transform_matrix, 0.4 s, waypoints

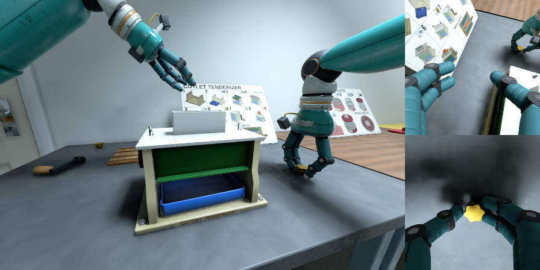R 593 -24 22, -1 0 -100, 78 63 -1, 24, tips 0 -21 145, 12 20 147, -12 20 146. L 503 276 237, 67 -38 -64, -50 -87 0, 47, tips 0 32 146, 12 -31 146, -12 -31 147. Base. Head 29 14. Camera 189 46 187, 85 47 -24, 49 -87 0
right matrix: -0.628 0.778 -0.007 0.593 0.778 0.628 -0.001 -0.024 0.004 -0.006 -1.000 0.022; gripper: 0.024; thumb: 0.000 -0.021 0.145; index: 0.012 0.020 0.147; middle: -0.012 0.020 0.146
left matrix: 0.555 -0.499 0.666 0.503 -0.319 -0.867 -0.384 0.276 0.768 0.000 -0.640 0.237; gripper: 0.047; thumb: 0.000 0.032 0.146; index: 0.012 -0.031 0.146; middle: -0.012 -0.031 0.147
base: 0.000 0.000 0.000
head: 0.510 0.244

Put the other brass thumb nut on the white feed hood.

right matrix: -0.628 0.778 -0.007 0.593 0.778 0.628 -0.001 -0.024 0.003 -0.006 -1.000 0.023; gripper: 0.003; thumb: 0.000 -0.010 0.143; index: 0.012 0.011 0.145; middle: -0.012 0.011 0.145
left middle: -0.012 -0.032 0.147
